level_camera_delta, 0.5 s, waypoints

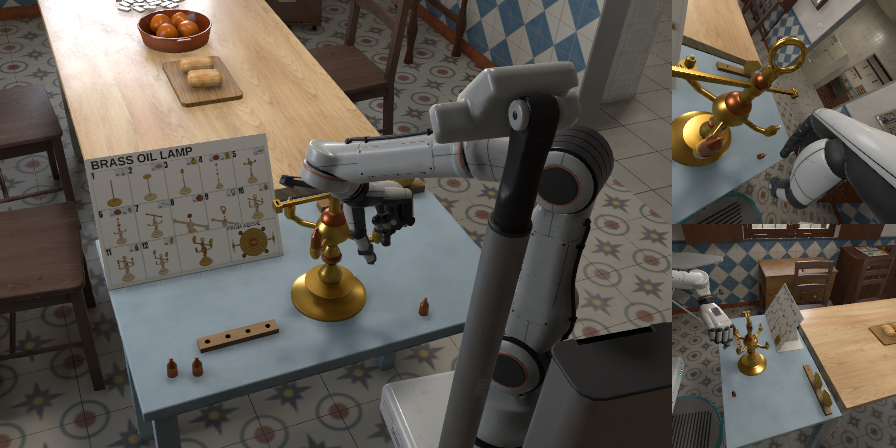R 135 971 1177, 22 97 -12, 52 -2 86, 23, tips 21 36 176, 22 98 178, 9 62 101, -14 58 93, -30 56 83. Camera 1975, 3 62 79, 100 -5 0

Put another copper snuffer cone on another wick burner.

R611652569506494508499t500500500i500499500m500500504r500499500l501499501
